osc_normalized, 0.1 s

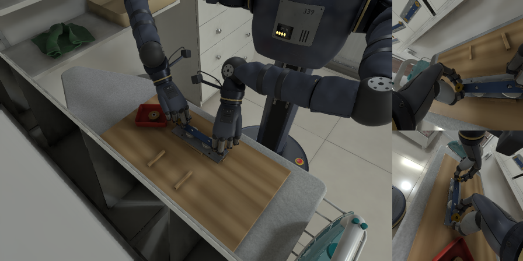R 444 -219 934, -1 0 -100, 46 89 -1, 18, tips 14 31 124, 24 63 125, 6 65 125, -10 40 60, -21 39 54. L 472 -58 934, 0 0 -100, -96 -29 0, 18, tips 17 -30 124, 24 -63 125, 6 -63 125, -10 -41 62, -21 -40 56. Base. Camera 859 129 1536, -52 -36 -78, -52 85 -5

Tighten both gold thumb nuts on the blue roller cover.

[-0.004, 0.000, 0.002, 0.000, 0.003, -0.197, 0.92, 0.000, 0.000, 0.000, 0.000, 0.000, 0.000, 0.000, 0.000, 0.000, 0.001, 0.005, -0.011, 0.000, 0.000, 0.000, 0.000, 0.003, 0.000, -0.006, -0.002, -0.200, 0.93, 0.000, 0.000, 0.000, 0.000, 0.000, 0.000, 0.000, 0.000, 0.000, 0.000, 0.000, -0.008, 0.000, 0.000, 0.000, 0.000, 0.000, 0.000]
